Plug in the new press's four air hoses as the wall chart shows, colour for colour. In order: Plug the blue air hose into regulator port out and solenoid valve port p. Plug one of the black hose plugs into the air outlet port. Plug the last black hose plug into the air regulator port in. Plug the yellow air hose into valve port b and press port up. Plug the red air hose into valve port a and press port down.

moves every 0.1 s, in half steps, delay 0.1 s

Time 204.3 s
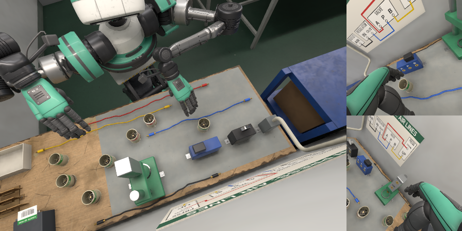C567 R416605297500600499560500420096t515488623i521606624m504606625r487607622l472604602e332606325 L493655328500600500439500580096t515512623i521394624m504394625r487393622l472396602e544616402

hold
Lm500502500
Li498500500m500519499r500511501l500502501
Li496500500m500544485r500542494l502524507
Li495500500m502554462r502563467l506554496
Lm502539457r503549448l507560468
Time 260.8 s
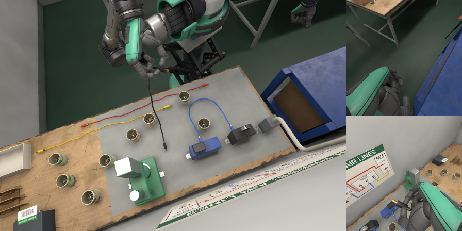C567 R483588321564574478442527423000t518536606i519557608m506545563r490543556l478542551e430620372 L650656427525586456483460410014t517473606i517433607m507457574r490459566l478461559e642603507

R498498513e488486522
hold
hold
hold
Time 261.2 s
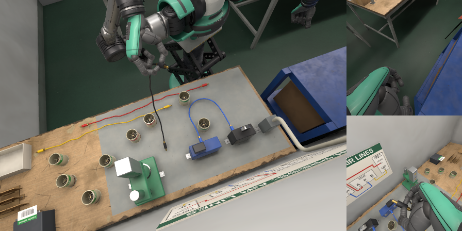C567 R482588323563574477441527424000t518536606i519557608m506545563r490543556l478542551e427618376 L650656428525586456483460410014t517473606i517433607m507457574r490459566l478461559e642604507

hold
hold
R511504495501498499500
R527510482503496497500
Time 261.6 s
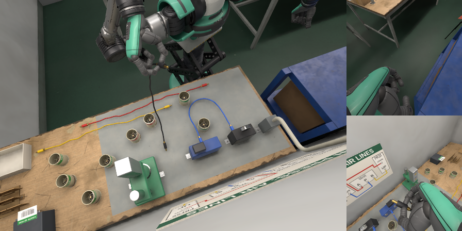C567 R482588323564574477441527424000t518536606i519557608m506545563r490543556l478542551e427617376 L650656427525586456483460410014t517473606i517433607m507457574r490459566l478461559e642604507

R552518467503492497500
R569526457504490496500
R580532457507488496500
R583534463507490496500
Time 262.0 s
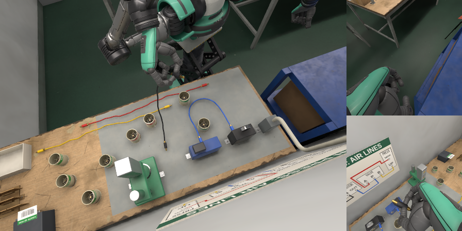C567 R494592316567573484447531421000t518536606i519557608m506545563r490543556l478542551e430617372 L650656427525586456483460410014t517473606i517433607m507457574r490459566l478461559e642604507

R581540487506496497500
R577548512506504500500
R574554532506508500500
R574558543506512500500
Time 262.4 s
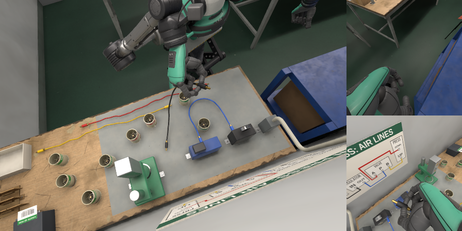C567 R512602314567573488448535422000t518536606i519557608m506545563r490543556l478542551e436618365 L650656427525586456483460410014t517473606i517433607m507457574r490459566l478461559e642604507

R572560547507512499500
R574560546508512500500
R574562546507512502500
R572562544507514502500e553510460
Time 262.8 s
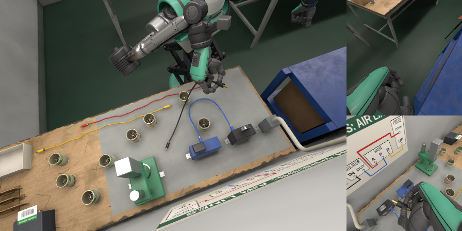C567 R527615324566573485441539429000t518536606i519557608m506545563r490543556l478542551e442620360 L650656427525586456483460410014t517473606i517433607m507457574r490459566l478461559e642604507

R572564542508514503500e559508461
R572564542507514504500e568504461
R571566540508514506500e569496465
R573568539508516506500e573484469
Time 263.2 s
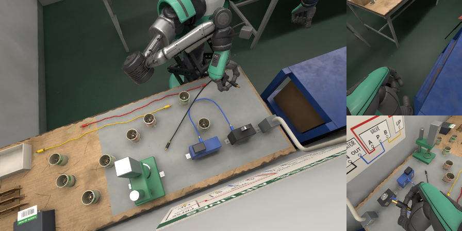C567 R543629333563576482433541438000t518536606i519557608m506545563r490543556l478542551e454621351 L650656427525586456483460410014t517473606i517433607m507457574r490459566l478461559e642604507

R571568537508516506500e576474475
R571568537508516506500e576474478
R570568536508516506500e581470484
R567568533508516506500e581466489
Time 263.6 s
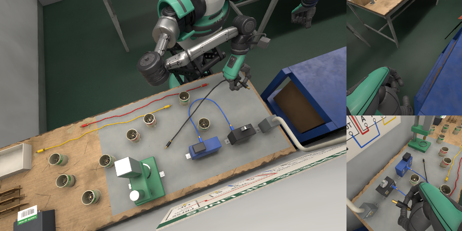C567 R558644340557580479424541449000t518536606i519557608m506545563r490543556l478542551e470617345 L650656427525586457483460410014t517473606i517433607m507457574r490459566l478461559e642604507

R564570522510512505500e574468496
R561574509511510506500e568494496
R557574496511508506500e564512497
R553576486513506505500
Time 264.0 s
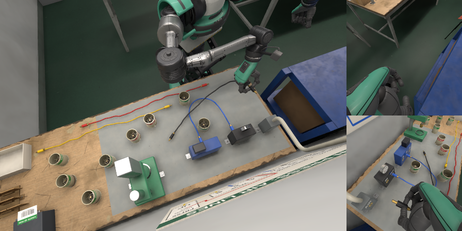C567 R572659344551584480418540459000t518536606i519557608m506545563r490543556l478542551e487612344 L650656428525586456483460410014t517473606i517433607m507457574r490459566l478461559e642604507

R551576482511504503500
R550576480511504503500
R546572481510504505500
R537568481508504503500
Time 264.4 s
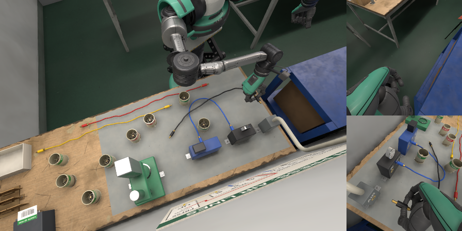C567 R583676340547587485415540465000t518536606i519557608m506545563r490543556l478542551e499618344 L650656427525586456483460410014t517473606i517433607m507457574r490459566l478461559e642604507

R532562481507502502500
R525554482506502500500t501522485i506475478
R515538486
R509524492501502499500
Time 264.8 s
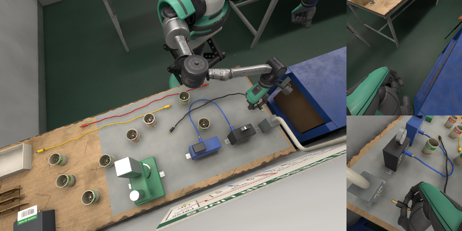C567 R589689336545588488414540469000t518536606i519557608m506545563r490543556l478542551e507624345 L650656427525586456483460410014t517473606i517433607m507457574r490459566l478461559e642604507

R504510496t501521486i506476479m500500499
R500504500500500500500t500517490i505479483m500501498r500501499
Rt499513493i504482486m500501498r500501498l500501499
Rt498509496i503486490
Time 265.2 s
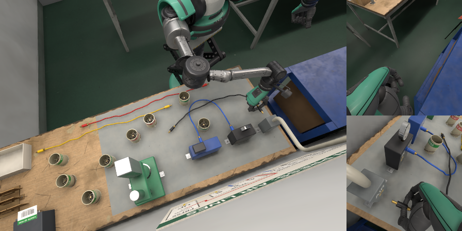C567 R590691335546588488414541470001t517535606i518557608m506545562r490543556l478542551e508626346 L650656427525586456483460410014t517473606i517433607m507457574r490459566l478461559e642604507

R500498500
Rm500500501r500500501l501499501
hold
hold
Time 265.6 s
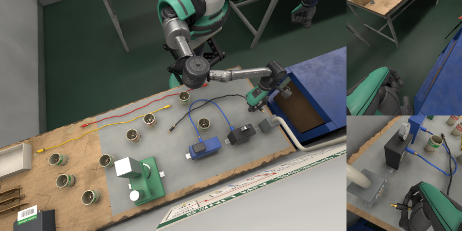C567 R590691335546588488414541470002t514534606i519557608m506546561r490544555l478542550e508626346 L650656427525586456483460410014t517473606i517433607m507457574r490459566l478461559e642604507

Rt502511495m500499501
hold
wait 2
R499498501501506501500
R496498504504514502500t503511495i502487491
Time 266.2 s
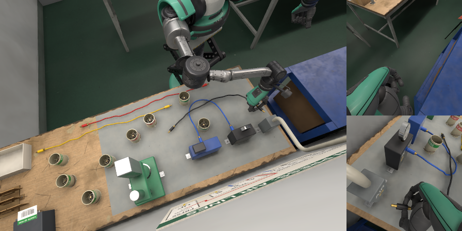C567 R590691335546588488414541470002t514534606i519557608m506545563r490544556l478542551e508626346 L650656427525586456483460410014t517473606i517433607m507457574r490459566l478461559e642604507

R491496505506524503500
R491496505507528502500
R493496504507524502500
R494496503506518503500
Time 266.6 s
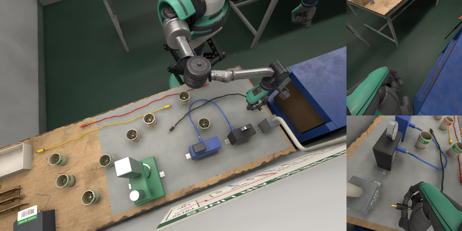C567 R588691336542589485410540487002t515534606i520557608m506545563r490544556l478542551e510627346 L650656427525586456483460410014t517473606i517433607m507457574r490459566l478461559e642604507

R497498503503510503500
Rt504511495
R499500501
hold
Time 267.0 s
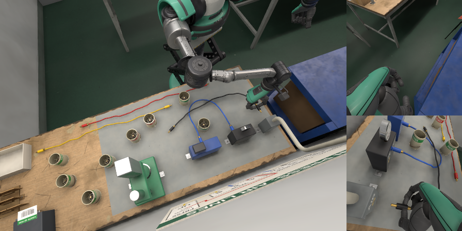C567 R588690337540590484408539493002t516534607i520557608m506545563r490544556l478542551e511627347 L650656427525586456483460410014t517473606i517433607m507457574r490459566l478461559e642604507

hold
hold
hold
hold
R503498492499500499500
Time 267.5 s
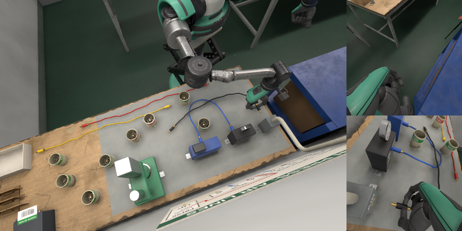C567 R588690337540590484408539493002t516534607i520556608m506545563r490544556l478542551e511627347 L650656427525586456483460410014t517473606i517433607m507457574r490459566l478461559e642604507

R506498483499498499500
R511498476499496499500
R511500473499494499500
R509500475
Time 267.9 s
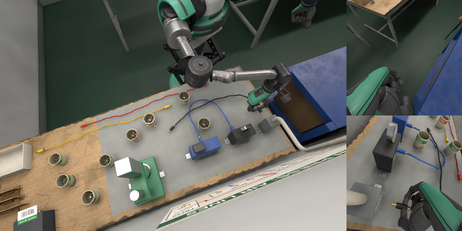C567 R589690333541590484409540491002t517534607i520556608m506545563r490544556l478542551e511627347 L650656427525586456483460410014t517473606i517433607m507457574r490459566l478461559e642604507

R509498478497498500500
R506498483
R505498487500498500500t503512494
R505498487
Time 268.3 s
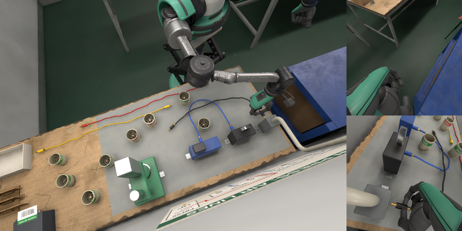C567 R591690328541590484409540489002t517534607i520556608m506545563r490544556l478542551e513627347 L650656427525586456483460410014t517473606i517433607m507457574r490459566l478461559e642604507

R505498487
R503500492
Rt503513493
Rt504516492i502485489
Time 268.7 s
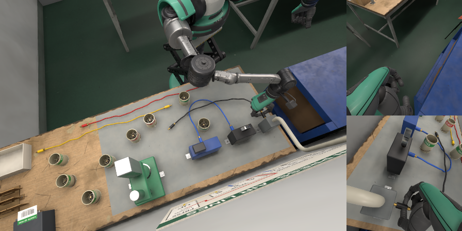C567 R592690327541590485409540488002t517534606i520557607m506545563r490544556l478542551e514627348 L650656428525586456483460410014t517473606i517433607m507457574r490459566l478461559e642604507

Rt504519490i503482487
R500500497t505522487i504479484
R500500492t505525484i505478482
R502500484500502497500t506526483i506477481
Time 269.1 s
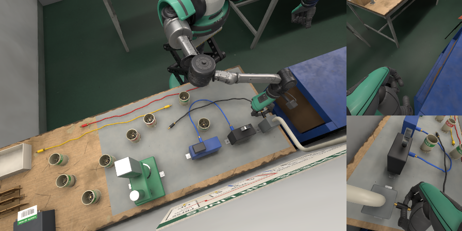C567 R592690327542590484409540488001t517534606i519556608m506545563r490544556l478542551e514627348 L650656428525586456483460410014t517473606i517433607m507457574r490459566l478461559e642604507

R503500480505504490500
R505500479509506480500
R502500479511506473500
R502500476508504479500
